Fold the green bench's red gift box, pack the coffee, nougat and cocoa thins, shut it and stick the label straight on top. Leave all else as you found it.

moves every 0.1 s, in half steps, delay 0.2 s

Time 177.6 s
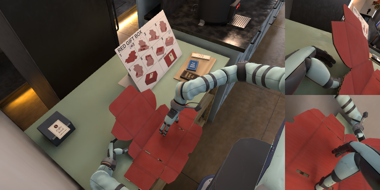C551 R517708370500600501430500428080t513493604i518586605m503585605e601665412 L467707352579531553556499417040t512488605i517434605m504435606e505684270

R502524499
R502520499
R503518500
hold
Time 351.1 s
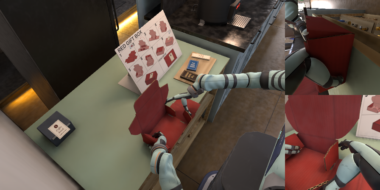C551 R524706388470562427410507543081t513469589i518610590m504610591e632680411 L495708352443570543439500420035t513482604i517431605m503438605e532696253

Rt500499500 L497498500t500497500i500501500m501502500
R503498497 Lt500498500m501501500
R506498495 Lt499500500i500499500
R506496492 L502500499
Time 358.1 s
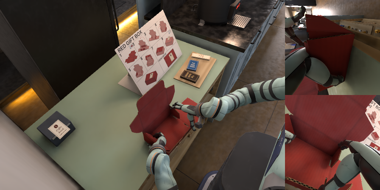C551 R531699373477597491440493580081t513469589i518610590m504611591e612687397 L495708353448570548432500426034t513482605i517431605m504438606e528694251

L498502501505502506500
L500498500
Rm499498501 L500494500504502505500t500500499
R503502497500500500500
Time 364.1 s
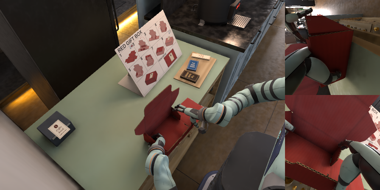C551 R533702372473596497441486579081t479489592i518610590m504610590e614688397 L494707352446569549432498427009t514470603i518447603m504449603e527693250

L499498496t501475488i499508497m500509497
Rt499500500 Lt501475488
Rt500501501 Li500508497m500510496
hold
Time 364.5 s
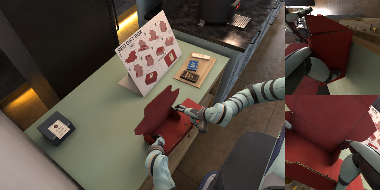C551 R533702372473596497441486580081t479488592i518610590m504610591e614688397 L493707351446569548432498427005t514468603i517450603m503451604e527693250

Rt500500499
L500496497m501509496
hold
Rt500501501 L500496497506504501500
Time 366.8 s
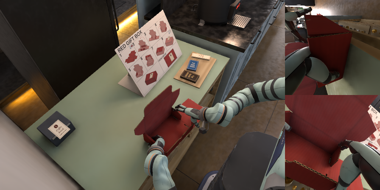C551 R533702372473596497441486579081t479488592i518610590m504609591e614687398 L494708351447571547432498426004t510469603i517451603m504451604e526693250

R497492497t516489494m499501499 L496520498
R502484493t507496496 L497518500
R511472488 L497518500
R518458485m500500499
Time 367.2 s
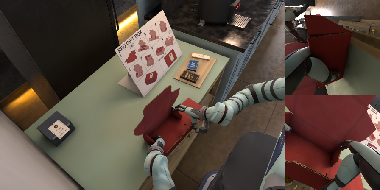C551 R533700371473596496441487580081t509470591i518609590m503610592e614688397 L493708350448571547432499427004t510468603i517451603m504451605e526693250

R523446487e494520458
R516460492
R506484498
hold
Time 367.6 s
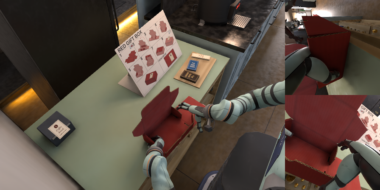C551 R537692368474596495441488580081t512469589i518610589m503610591e613692390 L493708350448570549431499427004t510468603i517451603m504451605e526693250

hold
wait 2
Rt500500501i499499502m500500501
Rt502505505i499494507m500496504
Rt501511510i500487511m500492508
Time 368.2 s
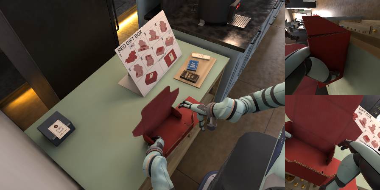C551 R538690368474596496441488580081t512469589i518610589m503610591e613692388 L493708350448570549431500428004t511468603i517451603m504451605e526693250

Rt502516512i500485511m500484512
Rt500516510i500485509m500483511
Ri500489505m500487507
Rt499506502
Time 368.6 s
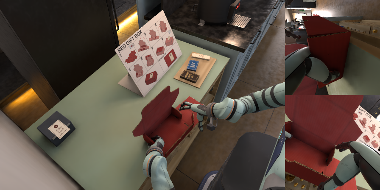C551 R538690368474596496441488580081t514478598i518600599m503603598e613692388 L493708350448570549431500428004t511468603i517451603m504451605e526693250

hold
R500498500t499505501i500499500m500498500
R506498508495496504500t499511501i500495500m500493500 L498514501
R517498517486488509500t500515501i500490500m500488500 L500510500
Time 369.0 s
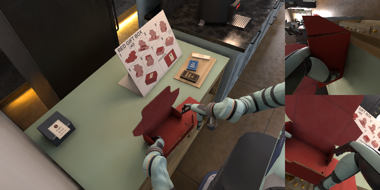C551 R538690368474596496441488580081t514489603i518586605m503591605e613692388 L493708350448570549431500428004t511468603i517451603m504451605e526693250

R522500523482484510500t500514500i500493499m500488500 L501506502
R523498525483484511500t500513500m500488500 L504502502
R525498524483484511500t500506500i500495499m500488500 L507500502507498505500
R526498522482484512500i500494500m500492500 L510500502505494503500
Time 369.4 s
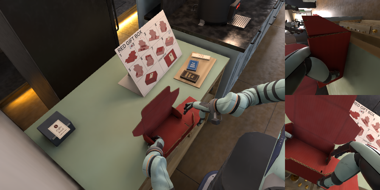C551 R541690371470594486436491576062t513503604i517575607m503580605e621688399 L493708350448570549431499428004t511468603i517450603m504451605e526693249

R526498522482484512500t500511499i500494500m500498500e586474525 L514502501503492503500
R526498522483484511500t500503500i500499500m500498500e586482507 L517502502503490503500
R525500521483484511500t500502500i500496500m500496500e583468512 L517502502503490503500
R523500522482484512500t500507499i500492499m500495499e577454517 L517502504504490502500
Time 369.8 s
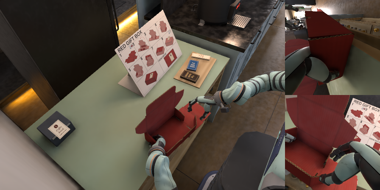C551 R546690376464588470427494569046t513511604i517570606m503569605e638681409 L495708351446569548434500425004t511467603i517450603m504449605e529694250

R523500522482484512500t500499500i501500500m500499500 L511502504504492502500
R523500522482484512500i500499500m500499500 Lt505485493m500508496
R522500521482484512500 L502502499501498502500
R522500521482484512500i500499500
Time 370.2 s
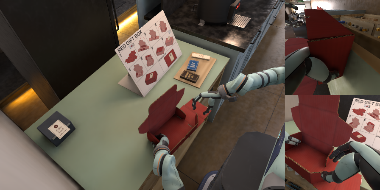C551 R550690379462581456421496561036t513517604i517565605m503566605e655672413 L497708351443569545438500421004t510467603i517450603m504449605e534697251

R523500522482484512500
R522498521482484512500
R516498516488490507500
hold
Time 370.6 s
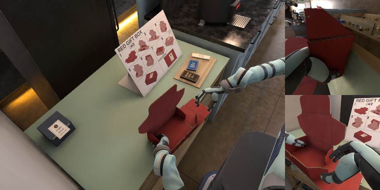C551 R556690385462570439413495549039t513514604i518566605m503565605e665658417 L498708352442569544439500421005t510467603i517450603m504449605e534697251

R502498499498498501500 L502500499
hold
hold
hold
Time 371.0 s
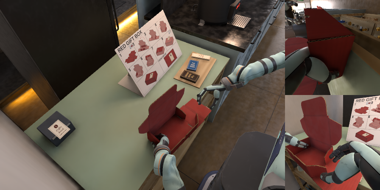C551 R558690387462565434411495545039t513514604i518566605m503565605e666650420 L498708352442569544439500421005t510467603i517450603m504449605e534697251

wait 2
R500496497
hold
R500498497
hold
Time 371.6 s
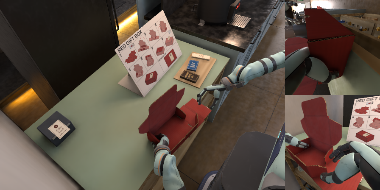C551 R558690387462565434411495545039t513514604i518566605m503565605e666650420 L498708352442569544439500421005t510467603i517450603m504449605e535697251

hold
Re502514493 Lt506485494
Re509542477
Re514566460
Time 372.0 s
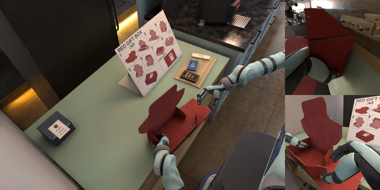C551 R558690387462565434411495545039t513514604i518566605m503565605e666650420 L498708352442569544439500421005t510467603i517450603m504449605e535697251

Re512580446
Re506586438
Re497590430
R500498497e486588423
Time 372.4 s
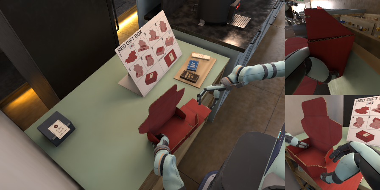C551 R558690387463565434411495545039t513514604i518566605m503565605e669662412 L498708352442569544439500421005t511467603i517450603m504449605e535697251

Re476584418
Re469574422
Re476544452
hold
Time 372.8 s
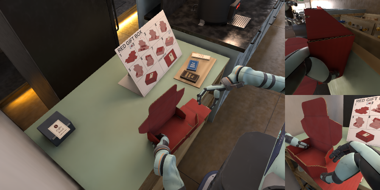C551 R558690387462564433411495545039t513513604i518566605m503565605e666681395 L498708352442569544439500421005t511467603i517450603m504449605e535697251

hold
R511528494524504498500
R518558488547508497500
R517564486554510499500e516528406
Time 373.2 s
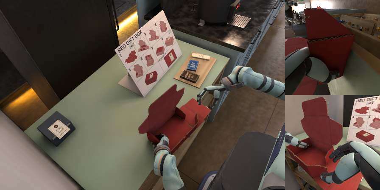C551 R558691387462567436411494546039t513513604i518566605m503565605e663687389 L498708352442569544439500421005t511467603i517450603m504449605e535697251

R508562491554510502500
R499554498543508501500
R492544506527504501500
R487524516513498503500 Lt506484494i500505498m499509496
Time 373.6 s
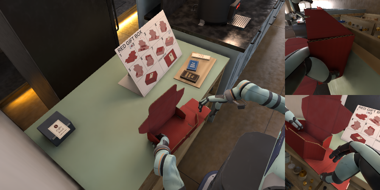C551 R561706386459585468415475546039t513513604i518566605m503565605e667692371 L498708351442569544439500421005t511467603i517450603m504449605e534697251

R484506524504494502500
R485498526500490500500
R487496521500490500500
R487496521500490500500
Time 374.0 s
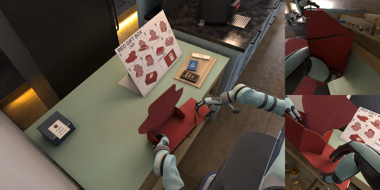C551 R557711390458587475414471541040t513513604i518566605m503565605e665693370 L498708351442569544439500420005t511468603i517451603m503450605e535697251

R485498520500490500500t499500500 Lt507482493i500503499m501507497
R485498520500490500500t498501500
R487498519500492500500 Lt506481492m501506498
R493498511
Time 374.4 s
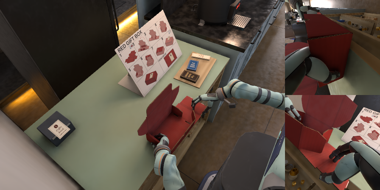C551 R554711394461587471411471534041t514512604i518566605m503565605e663691380 L497708351442569543440500420005t511469604i518451603m503452604e535697252

R498496504500498500500t497502500
R500496500t497503500
hold
R503498497t497503500 Lt503485494i500502499m500504498
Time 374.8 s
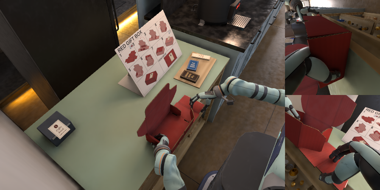C551 R553711396462587470410471532042t514511604i518566605m503565605e661690386 L497708351441569543441499419005t512469604i518452603m504452605e535697252

R511492485496504498500t497503500e507506481 Lt501495499i500501500m500501500
R522484474489510496500t497503500e516506469 Lt500501500i500499500m500499500
R534478469475516492500e523502468 Lt500501500i500498500m500499500
R538478464463522489500t500501500e524500467 Lt501502500i500498500m500498500
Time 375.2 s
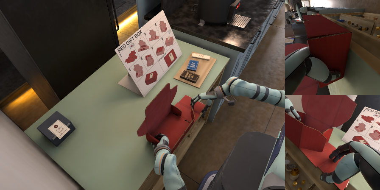C551 R554710395462587469410472533040t512513605i518566605m503565605e662690384 L497708351441569543441499420005t512470604i518451603m503452605e535697252

R524486444462526492500t502499500 Lt501502500i500497500m500498500
R508494431469526494500t502498500 Lt501507500i500493501m500492500
R497496446482516497500 Lt501513500i500486502m500487500
R492498468493508501500 Lt500513500i500485502m500487500
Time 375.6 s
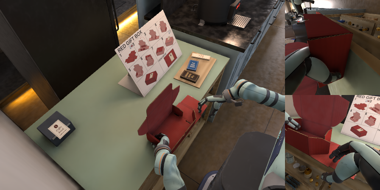C551 R561706384460580454417490555039t512514605i518566605m503565605e666691374 L498708352442569544440500420011t512473604i518448603m503449605e535697252

R491500479497504503500 Lm500491500
R492498484498502501500 Lt500505500i500496500
R495498488 Li500501500
R499498496500500500500
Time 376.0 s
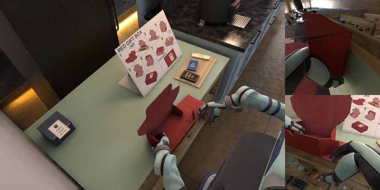C551 R559706377457577452421493561040t512513605i518566605m503565605e665694364 L498708352442569544440500420037t512485604i518434605m503436605e535697252

Li500501500
hold
hold
hold
L508482491491506489500
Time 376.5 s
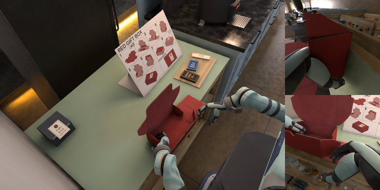C551 R558706376457576452421493561040t512513605i518566605m503565605e664695363 L498708352442569544440500420039t512487604i518435605m503435605e535697252

L515460487480512475500
L518444490475510466500
L522436498468504461500e411454543
L530438514467502460500
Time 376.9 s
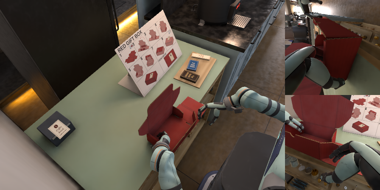C551 R558706376457576452421493561040t512513605i518566605m503565605e664695363 L500703350453579539436500423040t512487604i518435605m503435605e528694252

L540452532468500461500
L544488550469496463500
L541526559473494468500e493484579
L528564540485496482500e525514546
